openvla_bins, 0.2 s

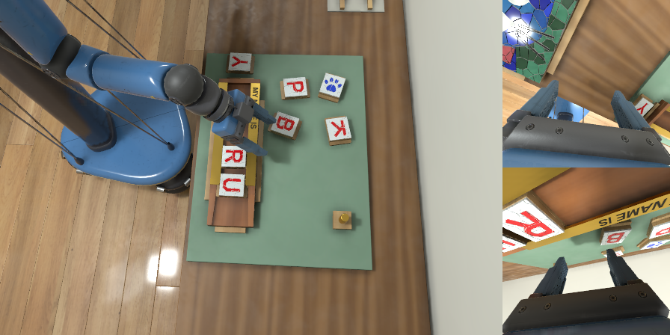R 29 -72 866, 71 39 59, 26 -92 29, 70. L -33 -505 964, 16 34 93, 30 88 -37, 94. Base. Camera 1733, -5 -31 -95

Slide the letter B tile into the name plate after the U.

149 103 141 129 130 142 190 128 128 128 128 128 128 255 128 128 128
